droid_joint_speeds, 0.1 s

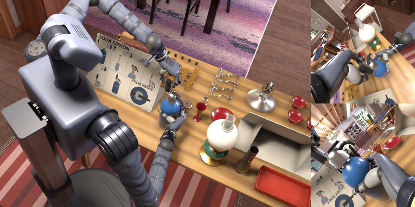R joints 3 25 -38 87 -144 -10 -108, 520 -55 143, 36 92 -13, 93 -36 1, 94, tips 16 -11 123, 21 98 125, 4 98 125, -12 97 122, -26 93 108. L joints 106 25 -119 101 94 -30 12, 513 -14 311, 0 1 -100, -44 90 1, 31, tips 15 -24 124, 24 -70 125, 7 -70 125, -10 -40 66, -21 -39 60. Torso joints 826. Base. Camera -195 -606 1392, 43 40 -81, 75 -65 8

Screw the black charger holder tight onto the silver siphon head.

[0.00, -0.01, 0.00, -0.01, 0.00, 0.01, -0.01, 0.17, 0.000, 0.000, 0.000, 0.000, 0.000, 0.000, 0.000, 0.000, 0.000, 0.000, 0.000, 0.000, 0.000, 0.000, 0.000, -0.19, 0.05, 0.32, 0.30, -1.55, -0.77, 2.32, 0.67, 0.000, 0.000, 0.000, 0.000, 0.000, 0.000, 0.000, 0.000, 0.000, 0.000, 0.000, 0.000, 0.000, 0.000, 0.000, 0.001, 0.000, 0.000, 0.00]
